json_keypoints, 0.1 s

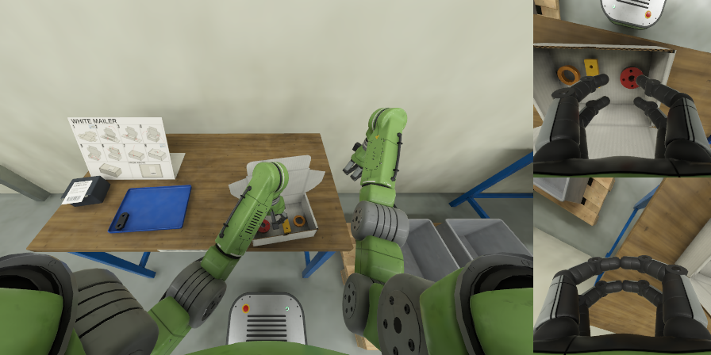R 561 -356 160, 0 0 -100, -55 83 0, 0, tips 18 -8 130, 18 5 130, -18 6 130, -18 -7 130. L 392 -13 113, 0 -1 -100, -16 99 -1, 36, tips 18 26 146, 18 -26 147, -18 -26 147, -18 26 147. Base. Head 0 52. Camera 109 -2 725, 61 0 -79, 0 -100 0
{"right": {"points": [560.9, -356.2, 280.4, 567.0, -364.0, 160.4, 556.0, -347.4, 160.4], "thumb": [18.3, -8.3, 130.0], "index": [18.4, 4.7, 129.9], "middle": [-18.4, 6.2, 130.3], "ring": [-18.4, -6.6, 130.0]}, "left": {"points": [391.3, -11.8, 232.8, 387.3, 14.9, 112.5, 396.4, -40.7, 113.0], "thumb": [18.0, 26.3, 146.4], "index": [18.4, -26.1, 146.6], "middle": [-18.4, -26.1, 146.5], "ring": [-18.4, 25.9, 146.5]}, "base": [0.0, 0.0, 0.000], "head": [0.000, 0.907]}

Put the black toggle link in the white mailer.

{"right": {"points": [560.5, -355.9, 280.7, 566.7, -363.8, 160.7, 555.7, -347.1, 160.7], "thumb": [18.3, -7.1, 129.5], "index": [18.4, 1.9, 128.7], "middle": [-18.4, 4.1, 129.1], "ring": [-18.4, -3.8, 128.7]}, "left": {"points": [379.3, 46.5, 233.4, 375.2, 74.9, 113.4, 384.0, 18.9, 113.3], "thumb": [18.0, 26.6, 146.4], "index": [18.4, -26.1, 146.9], "middle": [-18.4, -25.9, 146.6], "ring": [-18.4, 25.6, 146.7]}}
